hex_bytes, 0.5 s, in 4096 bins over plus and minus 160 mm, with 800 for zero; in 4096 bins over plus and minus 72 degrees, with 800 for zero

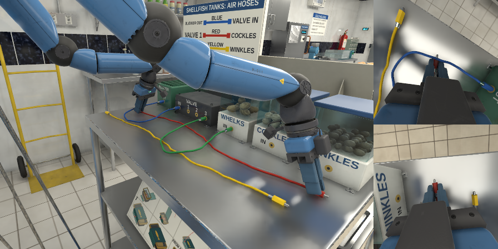R 298 305 429, 28 91 -29, -72 0 -69, 13. L -207 305 985, -34 92 21, 53 0 85, 13. Base. Camera 324, 1 35 94, 100 -3 0

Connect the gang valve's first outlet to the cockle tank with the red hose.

8577D053A8697FE6DCFFF7898844C77347FB996FFF800800800
